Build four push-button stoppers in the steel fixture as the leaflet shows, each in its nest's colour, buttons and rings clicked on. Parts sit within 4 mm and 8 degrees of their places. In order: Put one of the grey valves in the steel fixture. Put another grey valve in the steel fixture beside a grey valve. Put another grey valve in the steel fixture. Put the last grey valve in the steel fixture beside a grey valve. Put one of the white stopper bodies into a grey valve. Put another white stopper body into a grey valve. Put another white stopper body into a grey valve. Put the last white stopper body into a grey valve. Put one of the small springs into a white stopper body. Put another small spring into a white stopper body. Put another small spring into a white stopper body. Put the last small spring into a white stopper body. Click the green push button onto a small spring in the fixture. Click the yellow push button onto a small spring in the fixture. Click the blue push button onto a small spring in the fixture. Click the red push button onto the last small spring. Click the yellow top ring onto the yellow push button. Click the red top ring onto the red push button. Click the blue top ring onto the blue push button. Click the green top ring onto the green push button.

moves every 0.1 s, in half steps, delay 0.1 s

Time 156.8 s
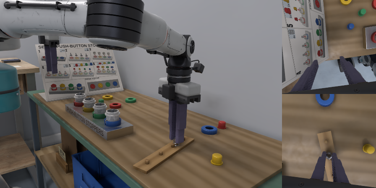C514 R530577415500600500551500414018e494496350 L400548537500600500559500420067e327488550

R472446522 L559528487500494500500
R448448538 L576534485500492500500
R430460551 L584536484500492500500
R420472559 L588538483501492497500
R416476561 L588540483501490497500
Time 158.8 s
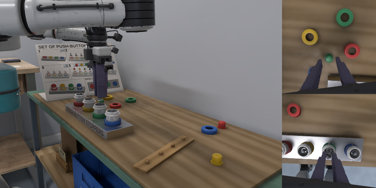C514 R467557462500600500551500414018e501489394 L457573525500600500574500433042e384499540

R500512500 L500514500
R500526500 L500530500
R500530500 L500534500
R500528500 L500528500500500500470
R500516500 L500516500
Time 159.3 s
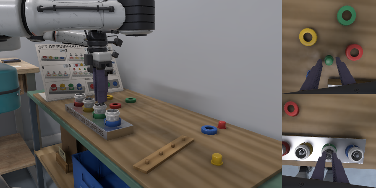C514 R467562462500600500551500414018e501492395 L457579525500600500574500433042e384501539

R500504500 L500506500
R500500500
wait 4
R500500500500500500513
hold
hold
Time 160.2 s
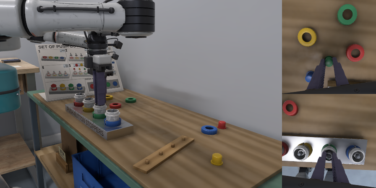C514 R467564462500600500551500414018e501493394 L457581525500600500574500433023e385502539

hold
hold
hold
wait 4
R502488499 L500488500
R505464496 L502466499
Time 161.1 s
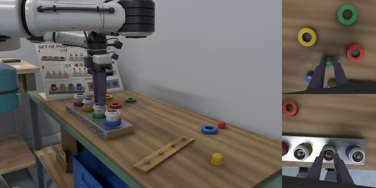C514 R467563461500600500551500414031e501493394 L457580525500600500574500433023e384502539

R521456483500502500500 L503442486
R547468462500506500500 L504428462
R569486445500508500500 L509434434
R581504438500508500500e498498408 L513454413e533468480
R584514435498508501511 L517468401e538480472
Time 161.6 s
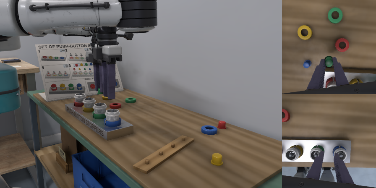C514 R479556452500600501547501412031e502490383 L459564515500600500574500433023e386495539

R584516435498508501500 L516474399e543484466
R584516435500508500500 L515476397e547486460
R584516435499508498500 L517474396
R584516435499508498500 L517474396
R584516435499508498500 L516474399
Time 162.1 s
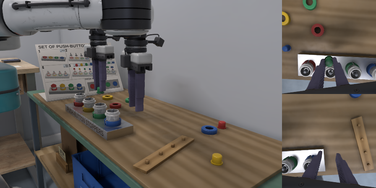C514 R502560434499600501540501408042e498492360 L464557486500600501574501433023e399490528

R584516435499508498500 L515480402
R584516435499510498500 L515490406
R584516435500510500500 L512506427
R584516435500508500500 L507526458
R583514437499508498500 L502530484
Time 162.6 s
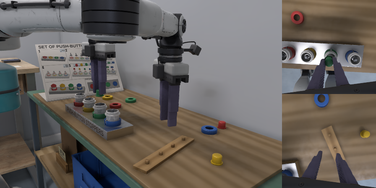C514 R526565415499600501532501405042e493494348 L467555462499600501574501433023e411488513

R583514437499508498500 L500516496
R582514435499508498500
R580516436499508498500e505498507
R569522447499506498500e510496513
R550528463499506498500e508504516
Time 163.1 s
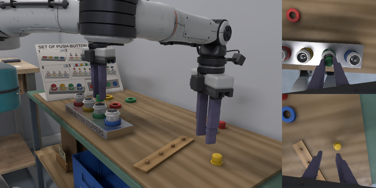C514 R548569397499600501525501403042e492494347 L467558461500600500574500433023e411490511

R527526481
R510514494
hold
hold
hold
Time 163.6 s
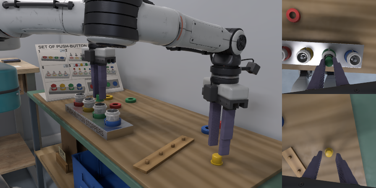C514 R554574393499600501523501403042e494495350 L467558461500600500574500433023e411490512

hold
hold
hold
R501498502
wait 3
R498516501 L501510502
R498532501 L501520502
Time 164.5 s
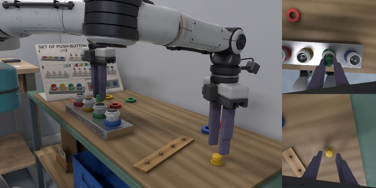C514 R554573394500600501523501403042e494495350 L467558461500600500574500433023e411490512

R500534500 L501522502
R500528500499500498470 L500518500
R499516498 L500518500
R500508500 L500516500
R500502500 L501514502
